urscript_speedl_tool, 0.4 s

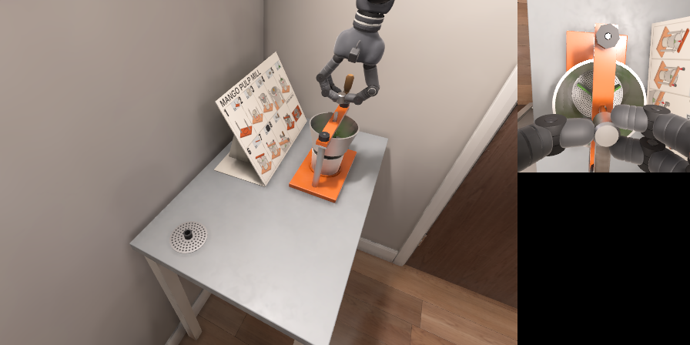R 217 349 666, -10 99 5, -87 -11 48, 12, tips 0 -19 158, 15 15 160, -15 16 160. Base. Camera 618, -1 68 74, 100 1 0

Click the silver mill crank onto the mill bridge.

speedl(in_tool([-0.026, 0.007, 0.044, 0.01, 0.01, 0.00]), a=5)
rq_move(255)
set_thumb([0.000, 0.000, 0.000])
set_index([0.000, 0.000, 0.000])
set_middle([0.000, 0.000, 0.000])
set_base([0.000, 0.000, 0.000])
